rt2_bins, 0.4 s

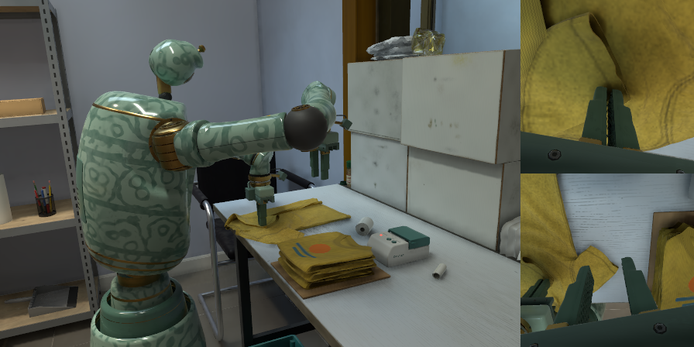R 503 -219 943, 0 1 -100, 17 -99 -1, 31. L 384 -59 773, 0 0 -100, -1 -100 0, 4. Base. Camera -53 -1219 1228, 34 91 -24, 93 -37 -6

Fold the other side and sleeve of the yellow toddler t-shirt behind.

0 128 128 128 128 128 128 183 127 112 153 128 128 127 237 128 128 128
